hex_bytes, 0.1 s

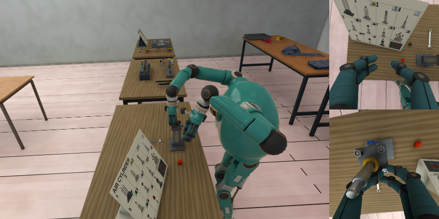R 22 756 1095, -1 100 1, -7 1 -100, 0, tips 0 -9 144, 12 11 147, -12 -5 141. L 76 603 779, -42 91 -2, -1 2 100, 30, tips 0 24 146, 12 -23 147, -12 -23 147. Base. Camera 940, -2 51 86, 100 3 0

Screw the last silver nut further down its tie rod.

8008008007FF7FC81FFFF800800800800800800800800800800800800800800800C30800800800800800800800800800800800800
